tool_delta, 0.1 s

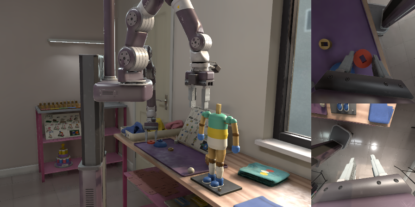R 159 158 1016, 0 100 0, 72 0 -70, 45. L -25 539 1853, -1 94 -33, -100 0 2, 54. Base. Camera 606, 0 15 99, 100 -1 0

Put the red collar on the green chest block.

R500500500500500500500 L557470478500501500490
